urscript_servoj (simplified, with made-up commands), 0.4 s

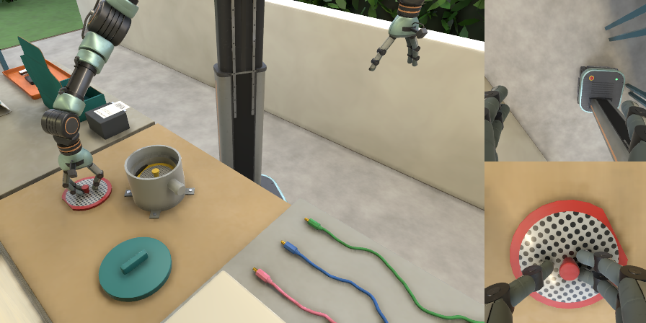R joints 1 42 43 53 -57 53, 298 -624 25, 1 0 -100, 2 -100 0, 26, tips 0 -22 145, 12 21 146, -12 21 147. L joints -23 79 130 -113 80 -50, 329 376 308, 0 0 -100, 0 -100 0, 126, tips 0 75 145, 12 -74 147, -12 -74 147. Torso joints 932. Base. Camera 1176 -390 752, -74 23 -63, 30 95 -1
right: servoj([0.0090, 0.7398, 0.7452, 0.9308, -0.9994, 0.9190])
right: rq_move(202)
right: set_thumb([0.000, -0.022, 0.145])
right: set_index([0.012, 0.021, 0.146])
right: set_middle([-0.012, 0.021, 0.147])
left: servoj([-0.3966, 1.3724, 2.2651, -1.9737, 1.3891, -0.8800])
left: rq_move(0)
left: set_thumb([0.000, 0.075, 0.145])
left: set_index([0.012, -0.074, 0.147])
left: set_middle([-0.012, -0.074, 0.147])
set_torso([0.932])
set_base([0.000, 0.000, 0.0000])

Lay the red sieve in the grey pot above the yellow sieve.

right: servoj([0.0089, 0.7397, 0.7452, 0.9288, -0.9992, 0.9198])
right: rq_move(222)
right: set_thumb([0.000, -0.017, 0.145])
right: set_index([0.012, 0.016, 0.146])
right: set_middle([-0.012, 0.016, 0.147])
